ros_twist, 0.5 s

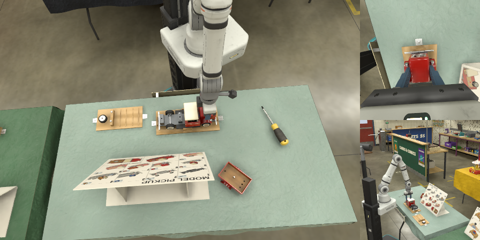R 350 -146 80, 1 0 -100, 91 -42 1, 48. Base. Camera 658 -393 892, -37 14 -92, 48 88 -6

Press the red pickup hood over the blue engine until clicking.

twist: {linear: {x: 0.000, y: 0.000, z: -0.012}, angular: {x: 0.00, y: 0.00, z: 0.00}}
gripper: {position: 0.038}
cmd_vel: {linear: {x: 0.000, y: 0.000}, angular: {z: 0.000}}
